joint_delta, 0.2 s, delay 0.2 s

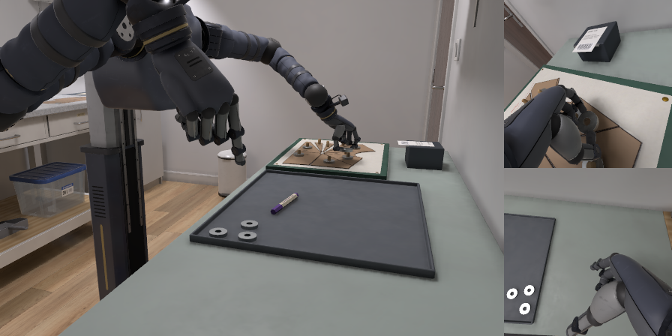R joints 10 68 19 100 84 -101 35, 426 -456 255, -26 48 -84, 88 -23 -41, 72, tips 15 -12 123, 15 106 124, 6 44 75, -10 40 66, -21 39 60. L joints 77 73 -107 111 33 -67 118, 499 418 55, 14 -10 -99, -59 -81 0, 20, tips 17 -22 106, 17 -71 108, 7 -44 65, -10 -42 58, -22 -41 52. Torso joints 713. Base. Camera 687 -977 363, -34 90 -26, 94 35 0

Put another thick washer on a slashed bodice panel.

Rt500500500i500500500m500500500r500500500l500500500 L482578522441532547473486t500497499i500505499m500500501r500500500l500500500 B500500500
